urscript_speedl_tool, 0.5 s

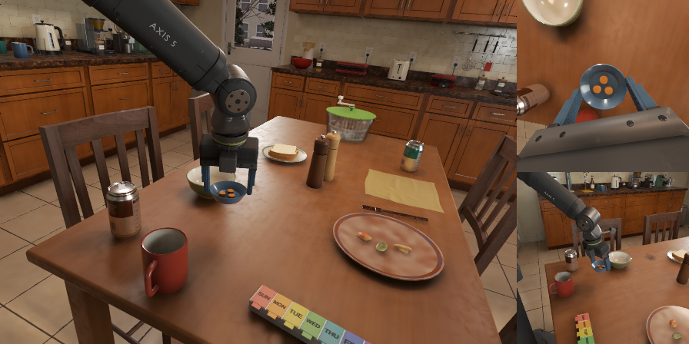R -37 307 583, 0 96 27, 100 0 1, 82. Camera 451, 4 41 91, 100 -9 0

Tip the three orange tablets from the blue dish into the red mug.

speedl(in_tool([-0.185, -0.144, -0.056, -0.01, -0.27, 0.00]), a=5)
rq_move(93)
